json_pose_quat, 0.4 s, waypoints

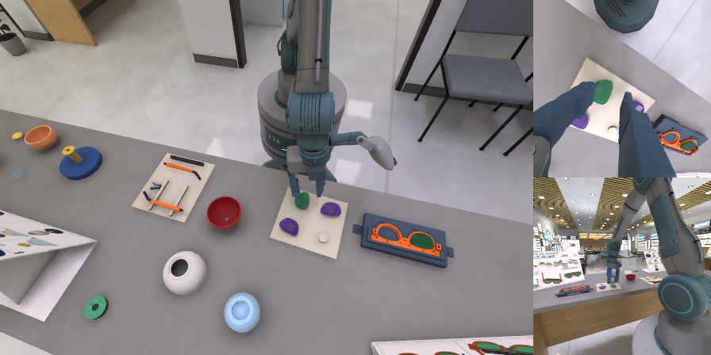R 412 261 59, -2 15 -99, -51 85 14, 42. Base. Camera 761 366 644, -45 -33 -83, -54 84 -5
{"arm": {"position": [0.412, 0.261, 0.059], "rotation": [0.012, -0.262, 0.962, 0.074], "gripper": 0.042}, "base": [0.000, 0.000, 0.000]}

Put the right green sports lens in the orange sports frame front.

{"arm": {"position": [0.412, 0.245, 0.046], "rotation": [-0.019, -0.229, 0.970, 0.078]}}
